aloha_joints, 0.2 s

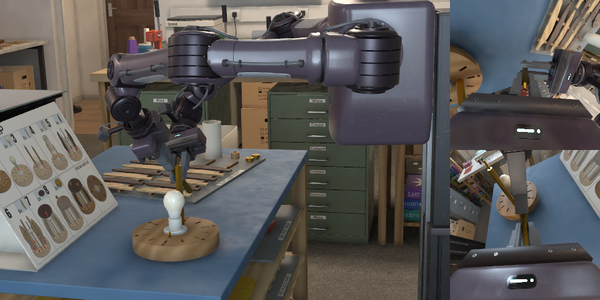R joints 89 62 -113 95 -30 42 -116, 489 -159 102, -1 82 -57, 94 -18 -28, 14. L joints 93 3 -104 61 -57 43 -27, 505 -133 141, -33 -54 -78, 1 -82 57, 13. Torso joints 773. Base. Camera 171 1512 574, 12 -96 -24, -99 -11 -4
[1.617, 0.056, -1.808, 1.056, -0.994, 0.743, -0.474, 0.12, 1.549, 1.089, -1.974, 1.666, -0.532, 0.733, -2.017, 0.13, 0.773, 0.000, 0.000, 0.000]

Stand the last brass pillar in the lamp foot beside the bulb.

[1.617, 0.057, -1.808, 1.057, -0.994, 0.743, -0.474, 0.00, 1.549, 1.092, -1.974, 1.667, -0.533, 0.734, -2.018, 0.25, 0.773, 0.000, 0.000, 0.000]
